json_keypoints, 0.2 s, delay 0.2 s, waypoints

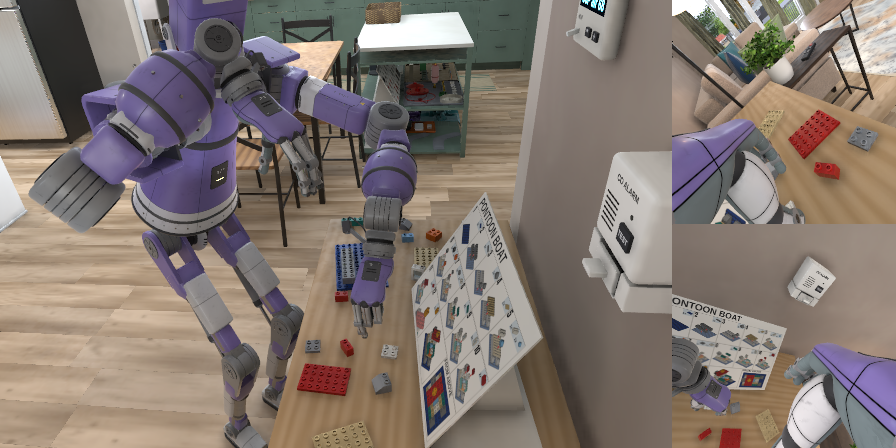R 444 -153 420, 0 0 -100, 100 0 0, 96, tips 15 -12 123, 21 106 124, 4 106 125, -13 107 122. L 528 -67 73, 6 1 -100, -29 96 0, 29, tips 15 -16 125, 15 -77 125, 6 -44 74, -10 -40 66. Base. Camera 964 -657 761, -55 65 -52, 79 61 -7
{"right": {"points": [443.6, -152.8, 539.6, 385.5, -152.6, 419.6, 501.5, -152.7, 419.6], "thumb": [14.9, -12.0, 123.1], "index": [21.1, 105.6, 124.2], "middle": [3.9, 106.3, 125.3], "ring": [-12.5, 106.7, 121.6]}, "left": {"points": [520.8, -68.7, 193.0, 521.2, -43.3, 73.2, 535.3, -90.5, 73.3], "thumb": [15.3, -16.2, 124.5], "index": [15.0, -77.1, 125.4], "middle": [6.3, -43.6, 74.2], "ring": [-10.0, -40.4, 65.9]}, "base": [0.0, 0.0, 0.000]}

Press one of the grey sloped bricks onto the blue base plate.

{"right": {"points": [442.9, -152.4, 540.0, 384.9, -152.4, 420.0, 500.9, -152.4, 420.0]}, "left": {"points": [568.5, -110.2, 193.1, 559.4, -87.6, 73.1, 586.6, -128.6, 73.4], "thumb": [15.4, -16.1, 124.5], "index": [14.7, -77.2, 125.4], "middle": [6.2, -43.9, 74.6], "ring": [-10.7, -40.3, 66.2]}, "base": [-0.1, 0.0, 0.000]}
